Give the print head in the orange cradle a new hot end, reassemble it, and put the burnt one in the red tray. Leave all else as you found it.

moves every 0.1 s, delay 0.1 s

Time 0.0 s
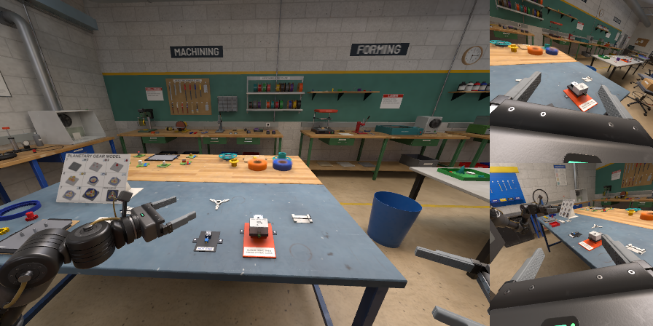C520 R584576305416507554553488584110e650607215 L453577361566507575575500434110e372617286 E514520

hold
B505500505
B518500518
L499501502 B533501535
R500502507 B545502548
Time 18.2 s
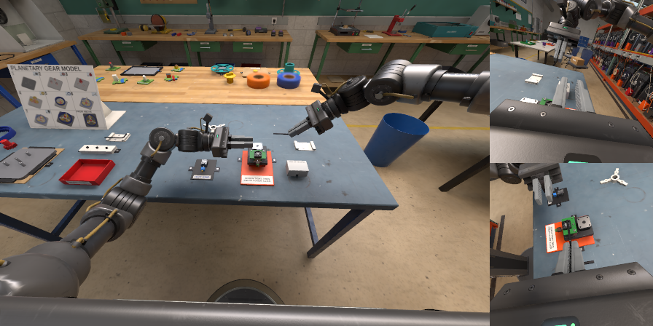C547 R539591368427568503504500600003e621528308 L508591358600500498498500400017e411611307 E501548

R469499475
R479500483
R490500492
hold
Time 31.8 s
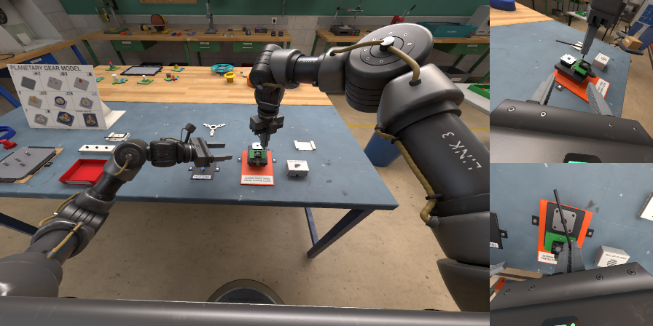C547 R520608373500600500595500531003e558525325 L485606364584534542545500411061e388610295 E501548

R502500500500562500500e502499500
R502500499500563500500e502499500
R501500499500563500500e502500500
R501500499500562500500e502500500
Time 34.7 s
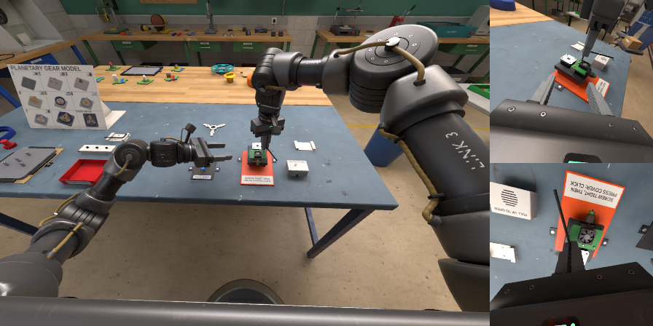C547 R521610371500600500411500454003e560525325 L485606364584534542545500411061e389610295 E501548

R501501501500443500500
R501501502500439500500
R501501502500438500500e497497499
R500501502500438500500e500502500
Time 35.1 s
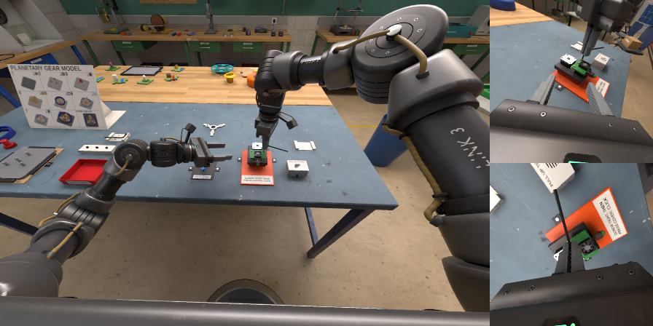C547 R521610372499600500470500405003e558520324 L485606364584534542545500411061e388610295 E501548

R500501502500439500500e499504501
R499501502501439500500e498501500
R499501501501438500500e499500500
R499501501500438500500e498501500
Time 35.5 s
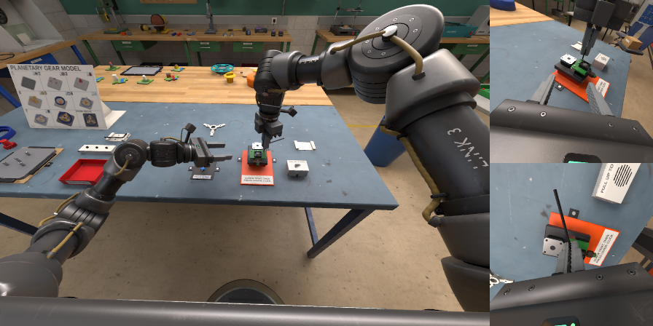C547 R521610373500600500554500416003e557520324 L485606364584534542545500411061e388610295 E501548

R498501501500439500500e498501500
R498501500500439500500e498501500
R498501500500438500500e500502500
R498501500500438500500e499501500
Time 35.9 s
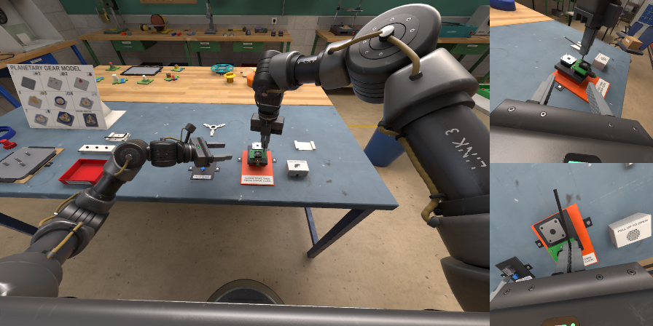C547 R520610373500600500599500488003e556520323 L485606364584534542545500411061e388610295 E501548

R498501499500438500500e499500500
R499501499500438500500e500500500
R499501499500439500500e501500500
R499501498500439500500e501499500
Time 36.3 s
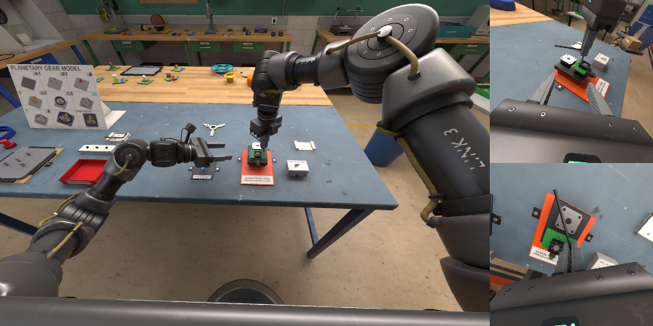C547 R520610373500600500572500569003e556520323 L485606364584534542545500411061e389610295 E501548

R500501498500439500500e501499500
R500501498499438500500e502501500
R500501498499439500500e502501500
R501501498500439500500
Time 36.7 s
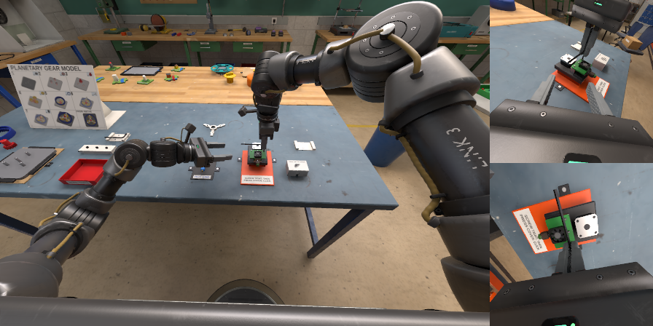C547 R519610372500600500493500600003e556520323 L485606364584534542545500411061e389610295 E501548

R501501498500441500500
R501501499500453500500
R501500499499468500500
R501498500499483500500
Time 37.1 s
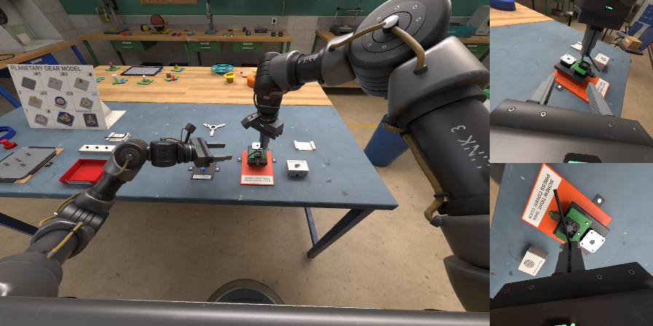C547 R520610372500600501424499565003e556517322 L485606364584534542545500411061e388610295 E501548

R500495500500496500500
R500494500500514500500
R499495500500531500500
R499499501500546500500e505513506
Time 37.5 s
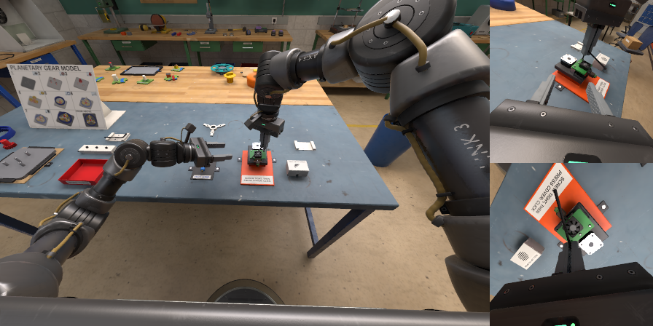C547 R520608371500600500419500559003e555515321 L485606364584534542545500411061e389610295 E501548

R499500502500556500500
R500501502500561500500
R500500502500563499500
R501500501500562499500
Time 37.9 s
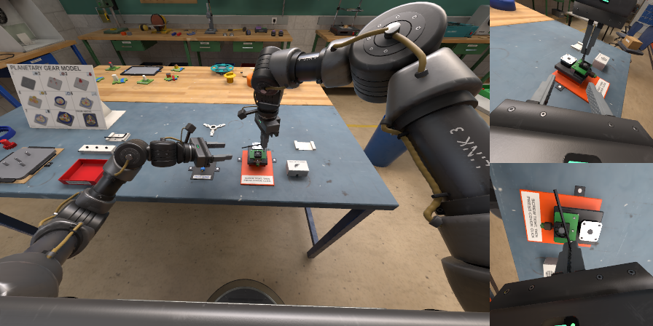C547 R519608372499600500481500598003e557521323 L485606364584534542545500411061e388610295 E501548

R500500501500562500500e501509503
R501500502500562500500e501504501
R502500502500563500500e500503501
R502500501500563500500e501501500
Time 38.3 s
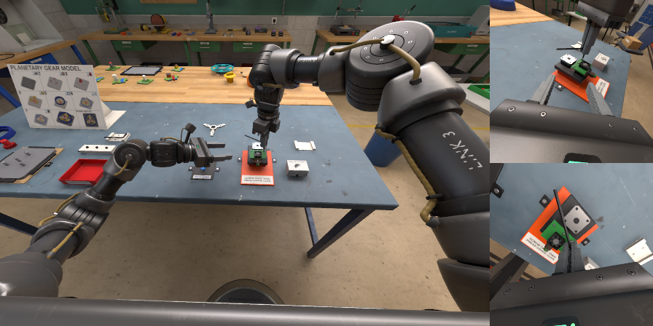C547 R520608373500600500564500577003e558525325 L485606364584534542545500411061e389610295 E501548

R502500500500562500500e501499500
R502500500500562500500e502499500
R502500500500562500500e502499500
R502500499500563500500e502499500
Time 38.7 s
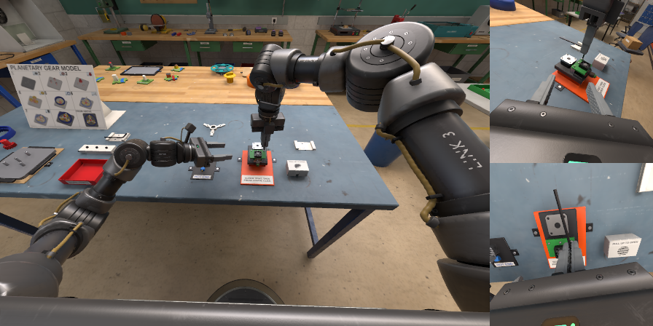C547 R520608373500600500600500499003e558525325 L485606364584534542545500411061e389610295 E501548

R501500499500562500500e502500500
R501500498500562500500e503499500
R501500498500562500500e502499500
R501500498500563500500e502501501
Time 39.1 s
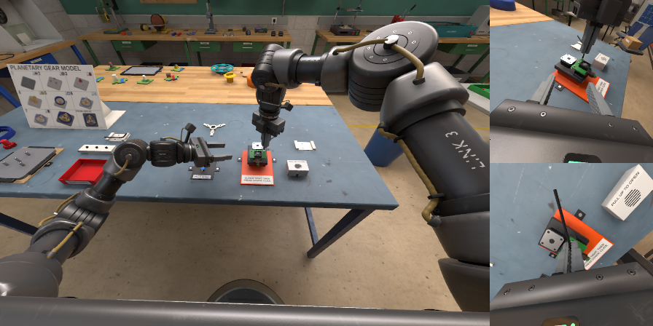C547 R521608373500600500562500422003e559525325 L485606364584534542545500411061e388610295 E501548

R501500498500563500500e501501501
R500500498499563500500e501498499
R499500498500562500500e500497499
R499500498500562500500e501500500
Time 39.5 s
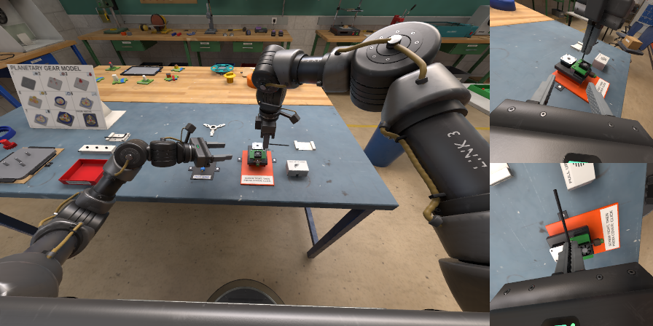C547 R521608372500600500478500402003e560525325 L485606364584534542545500411061e388610295 E501548

R499500498500560500500e501501500
R500500499500548500500e500500500
R499500499500533500500
R499502499500517500500e500501500
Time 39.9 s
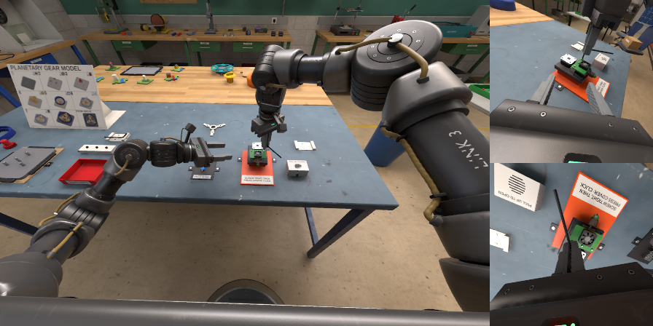C547 R521608371500600500414500448003e560524325 L485606364584534542545500411061e388610295 E501548

R500505500
hold
hold
hold
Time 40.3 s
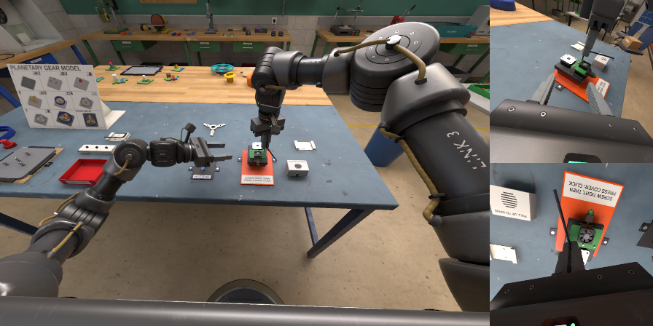C547 R521609371500600500408500462003e560525325 L485606364584534542545500411061e389610295 E501548

R501501500500481500500
R501501501500462500500
R501501501500448500500
R501501501500443500500e494486495
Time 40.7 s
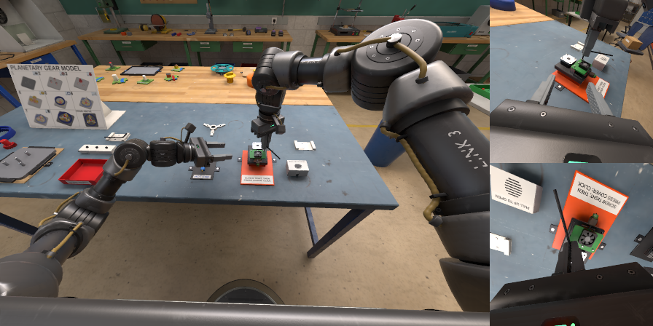C547 R521609372500600500420500440003e560524325 L485606364584534542545500411061e388610295 E501548

R501501502500439500500
R501501502500439500500e496495498
R500501502500438500500e499503501
R500501502500439500500e499503501
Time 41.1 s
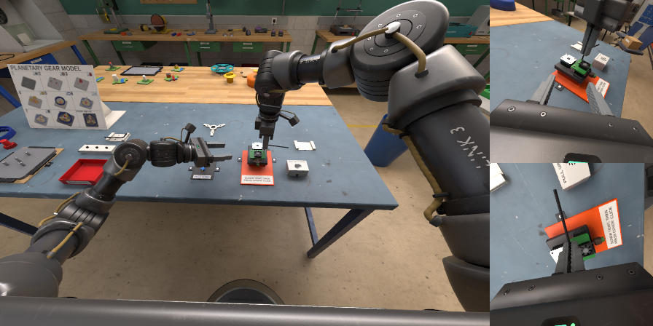C547 R521610372500600500492500400003e558520323 L485606364584534542545500411061e389610295 E501548

R499501502501438500500e498501500
R499501501501438500500e499501500
R499501501500438500500e498501500
R498501501500439500500e498502501
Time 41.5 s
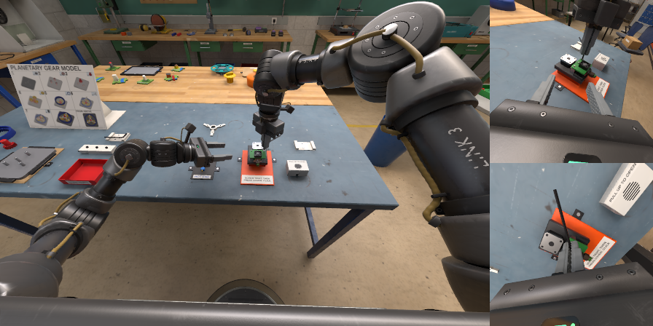C547 R521609373500600500572500430003e557520323 L485606364584534542545500411061e388610295 E501548

R498501500500439500500e499502501
R498501500500438500500e499501500
R498501500500438500500e499501500
R498501499500438500500e500501500
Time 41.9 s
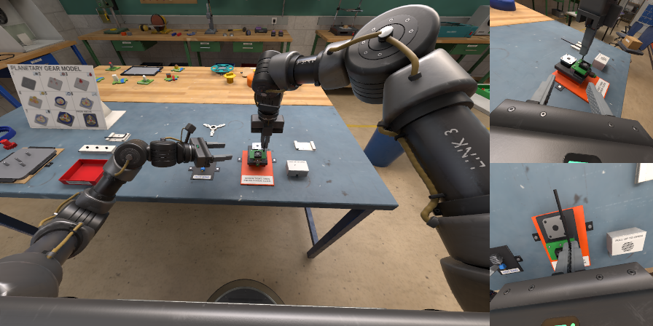C547 R520610373500600500600500510003e556521323 L485607364584534542545500411061e388610295 E501548

R499501499500439500500e500500500
R499501499500438500500e501500500
R499501498500438500500e501499500
R500501498500439500500e501499500
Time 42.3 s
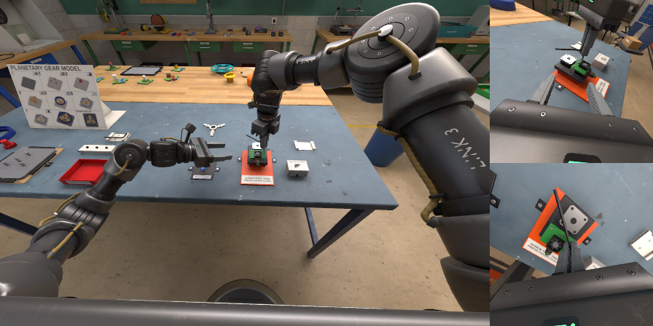C547 R520610373500600500555500583003e556520323 L485606364584534542545500411061e389610295 E501548

R500501498499439500500e502501500
R500501498499438500500e502501500
R501501498500438500500
R501501498500441500500
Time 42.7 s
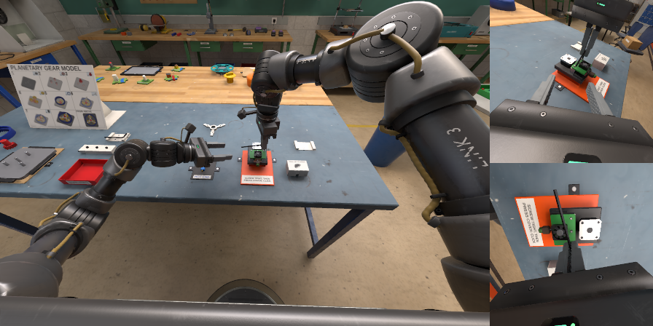C547 R519610372500600500472500596003e556520323 L485606364584534542545500411061e389610295 E501548

R501501499500453500500
R501500499499468500500
R501498500499483500500
R500495500500497500500
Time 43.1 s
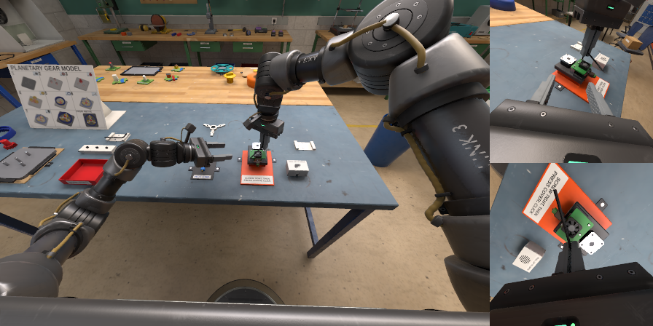C547 R520609371500600500418500557003e556516322 L485606364584534542545500411061e389610295 E501548

R500494500500514500500e502503502
R499495500501530500500
R500499501500546500500
R499500502500557500500
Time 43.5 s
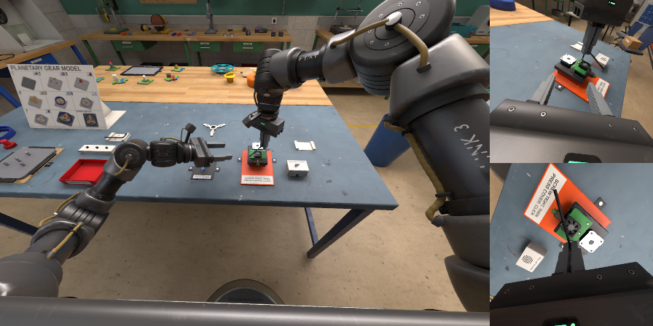C547 R520608371500600500427500569003e556517322 L485606364584534542545500411061e389610295 E501548

R499501502499561500500
R500500502500561500500
R501500501500562500500
R501500501500562500500e499510504
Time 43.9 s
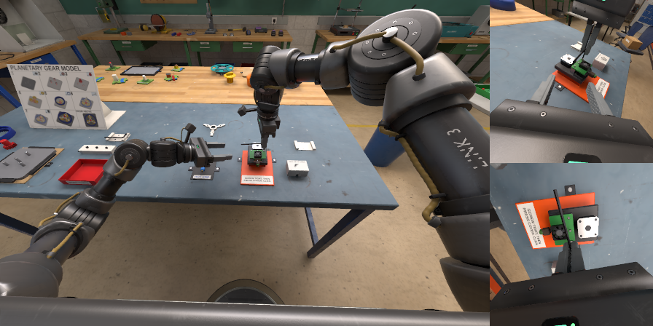C547 R519608372500600500503500600003e558522324 L485606364584534542545500411061e389610295 E501548

R501500502500563500500e498503501
R501500501500562500500e498501501
R501500501500562500500e500500500
R502500500500562500500e499501501
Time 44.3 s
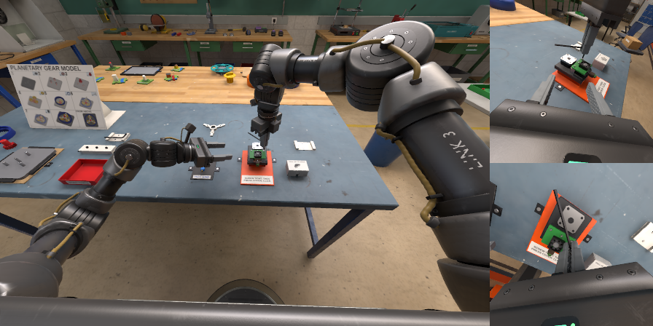C547 R520608373500600500579500561003e558525325 L485606364584534542545500411061e388610295 E501548

R503500500500562500500e501499500
R502500500500562500500e502499500
R502500499500563500500e502499500
R501500499500563500500e502500500
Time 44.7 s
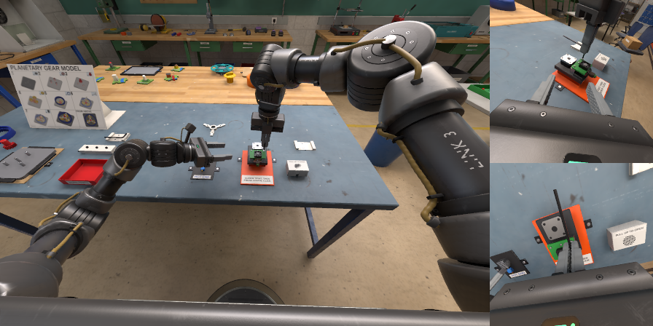C547 R521608373500600500597500477003e558525325 L485606364584534542545500411061e388610295 E501548

R501500498500562500500e502500500
R501500498500562500500e502499500
R501500498500563500500e502499500
R501500498500562500500e502500500
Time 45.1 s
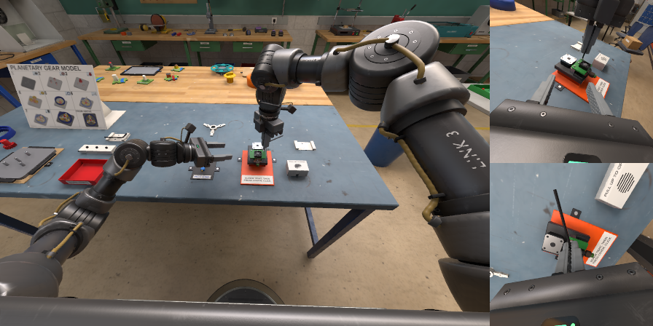C547 R521608372500600500544500410003e559525325 L485606364584534542545500411061e389610295 E501548

R500500498499563500500e502502500
R500500498500563500500e501500500
R499500498500562500500e501499500
R499500498500560500500e501498499
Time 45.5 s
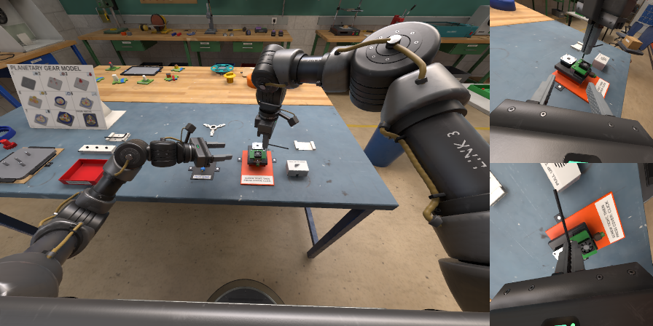C547 R521608372500600500458500409003e560525325 L485606364584534542545500411061e388610295 E501548

R499500499500548501500e501497499
R499500499500533500500
R500502499500517500500
R500505500
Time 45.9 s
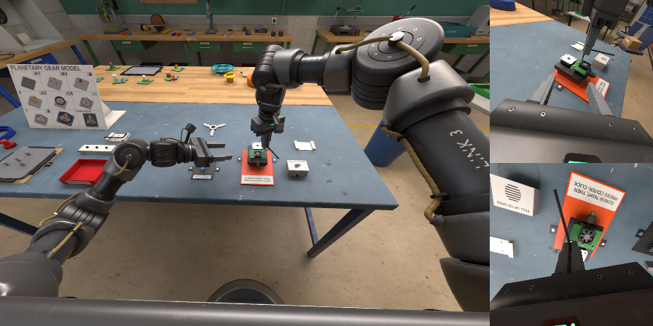C547 R521608371500600500410500457003e560524325 L485606364584534542545500411061e389610295 E501548

hold
R500502500
hold
hold
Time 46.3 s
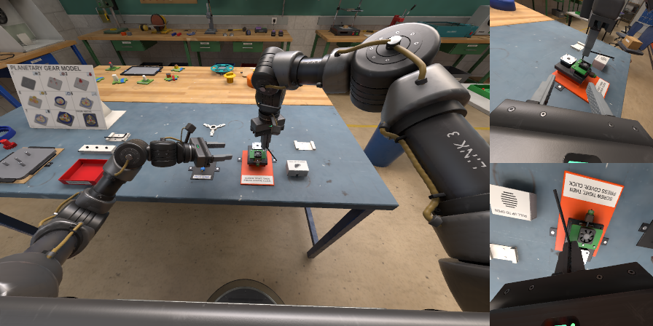C547 R521609371500600500408500462003e560525325 L485606364584534542545500411061e388610295 E501548

R501501500500482500500
R501501501500462500500
R501501501500448500500e495488496
R501501501500442500500
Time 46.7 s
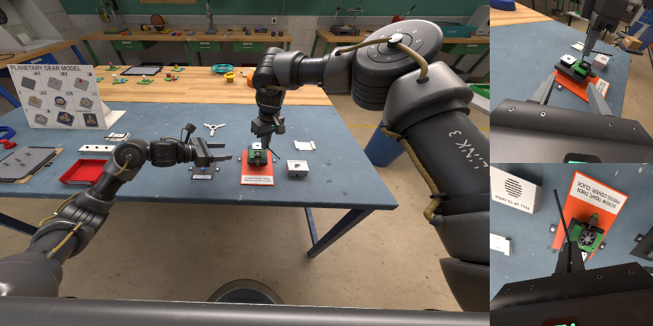C547 R521609372500600500420500440003e560524325 L485606364584534542545500411061e388610295 E501548

R501501502500439499500
R501501502500439499500e496496498
R500501502500438500500e498501500
R500501502500439500500e499503501
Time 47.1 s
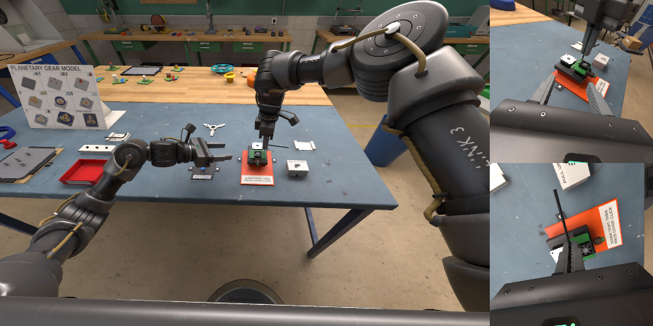C547 R521610372500600500492500400003e558520323 L485606364584534542545500411061e389610295 E501548

R499501502500438500500e498501500
R499501501500439500500e498501500
R499501501500438500500e499501500
R498501501500438500500e499502500
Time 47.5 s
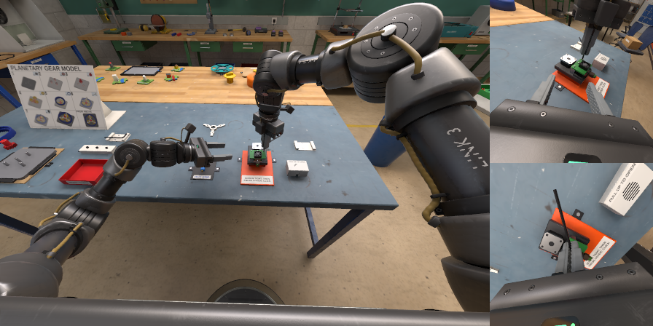C547 R521610373500600500571500430003e557520323 L485606364584534542545500411061e388610295 E501548

R498501500500439500500e499501500
R498501500500439500500e499501500
R498501500500438500500e500501500
R498501499500438500500e500500500
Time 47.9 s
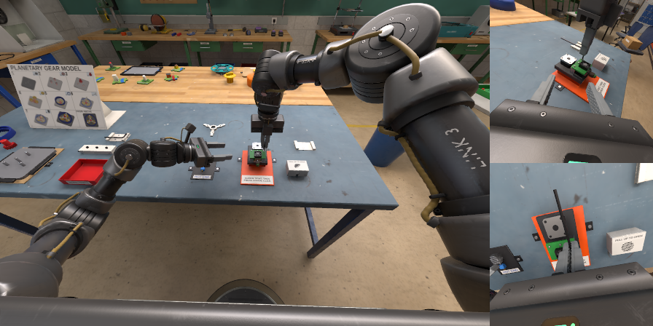C547 R520609373500600500599500510003e556520323 L485606364584534542545500411061e388610295 E501548

R499501499500439500500e500500500
R499501499499439500500e499499499
R499501498499439500500e500501500
R500501498500439500500e502500500
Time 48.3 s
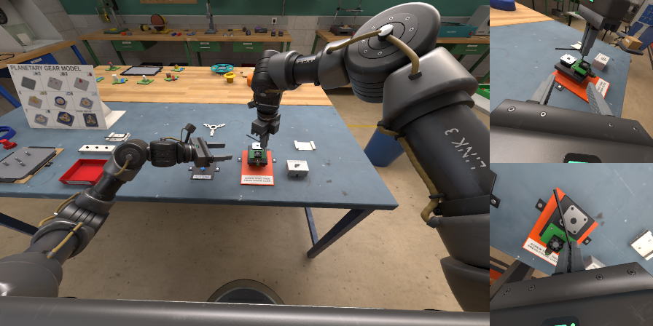C547 R520609373500600500556500583003e556520323 L485606364584534542545500411061e389610295 E501548

R500501498500438501500e502500501
R501501498500439500500e502498500
R501501498500438500500e501497499
R501501498500440500500
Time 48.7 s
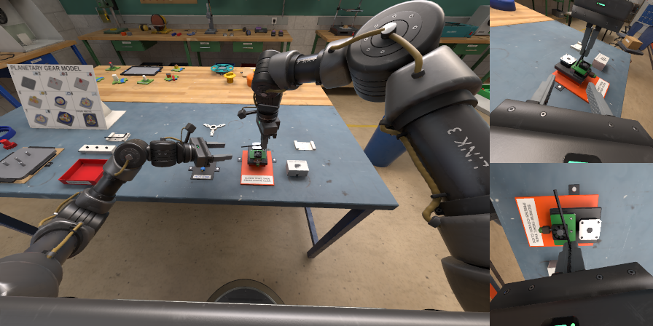C547 R519609372500600500472500596003e557519323 L485606364584534542545500411061e388610295 E501548

R501501499499453500500
R501500499500468500500
R501497500500483500500
R500495500500496500500
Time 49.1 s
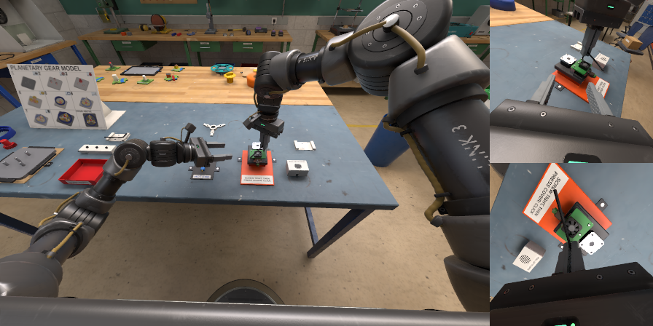C547 R520609371500600500418500557003e556516322 L485606364584534542545500411061e388610295 E501548

R500494500500514500500
R499496501500531500500
R499498501500546500500
R499500502500556500500
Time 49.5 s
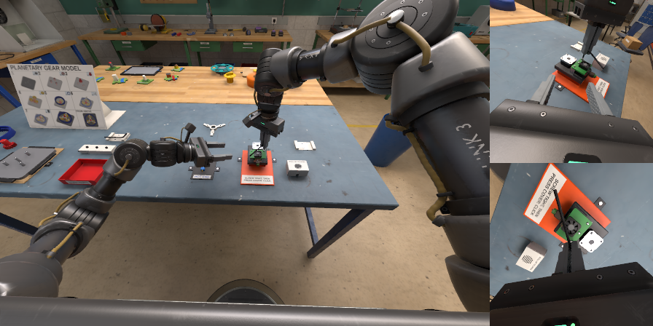C547 R520607372499600500428500569003e556516322 L485606364584534542545500411061e389610295 E501548

R500501502500561500500
R500500501500562500500
R501500501499562500500
R501500502499562500500
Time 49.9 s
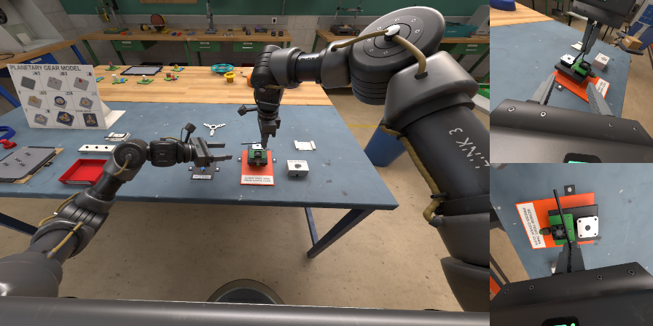C547 R519608372500600500503500600003e558522324 L485606364584534542545500411061e388610295 E501548

R501501502500562500500e499505502
R501501501500562499500e498500500
R501499500500562499500e500498499
R501499500500562500500e501500500
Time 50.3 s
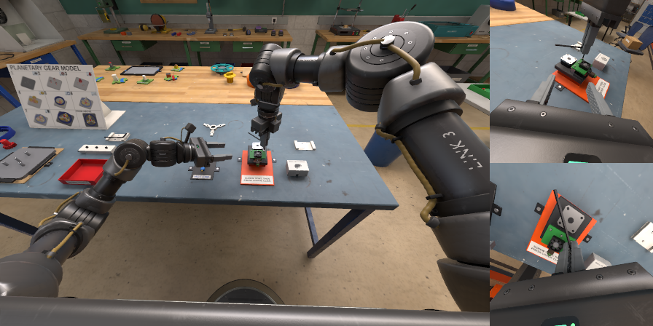C547 R520608373500600500579500561003e558525325 L485606364584534542545500411061e388610295 E501548

R502500500500562500500e503500500
R503500500500562500500e503499500
R502500500500562500500e502499500
R502500499500563500500e502499500
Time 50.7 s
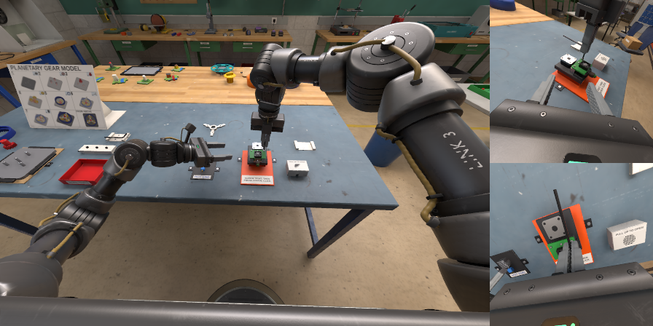C547 R521608373500600500597500477003e558525325 L485606364584534542545500411061e388610295 E501548

R501500498500562500500e502499500
R501500498500562500500e502499500
R501500498500563500500e502499500
R501500498500563500500e501501501
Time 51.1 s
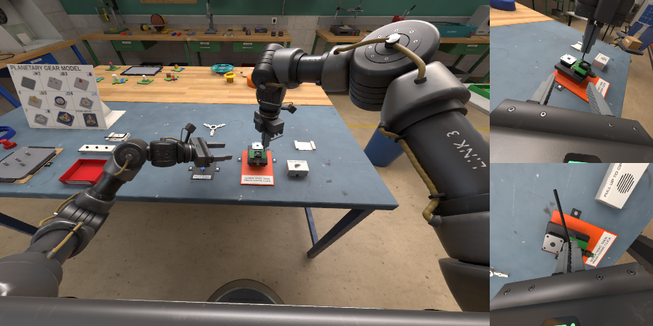C547 R521608373500600500544500410003e559524325 L485606364584534542545500411061e389610295 E501548

R500500498500562500500e501500500
R499501498500563500500e500499500
R499500498500562500500e500497499
R499500498500560500500
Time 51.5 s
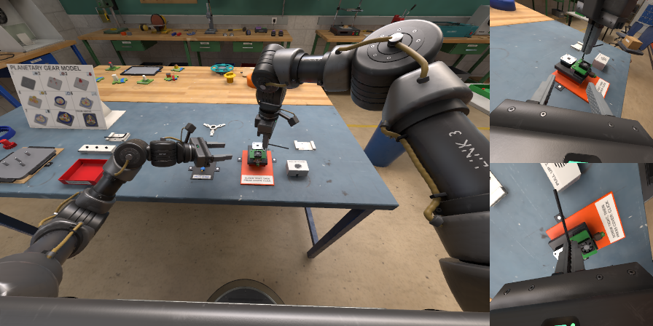C547 R521608372500600500457500410003e560524325 L485606364584534542545500411061e388610295 E501548

R499500498500548500500e500500500
R500501499500533501500
R500502500500517500500
R500504500
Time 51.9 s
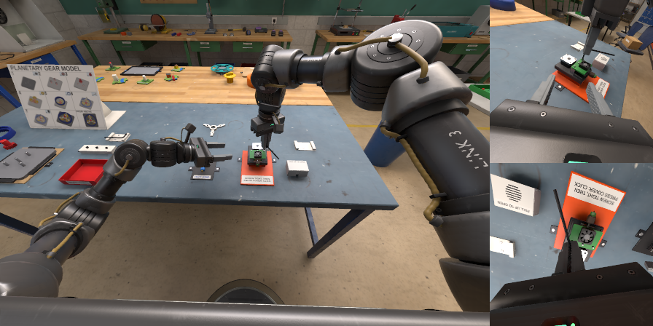C547 R521608371500600500410500457003e560525325 L485607364584534542545500411061e389610295 E501548

R500503500
hold
hold
R501501500500481500500
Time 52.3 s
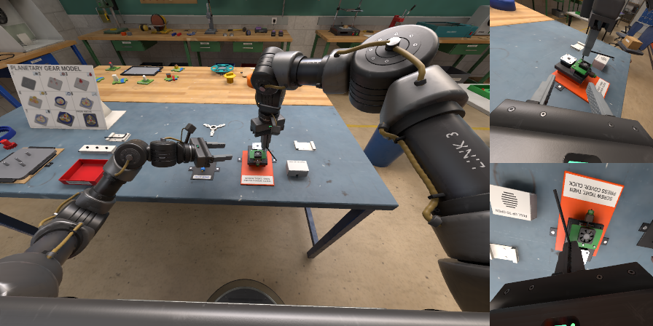C547 R521610371500600500408500462003e560526326 L485607364584534542545500411061e389610295 E501548

R501501501500462500500e498490496
R501501501500449500500
R501501501500443500500
R501501502500439500500
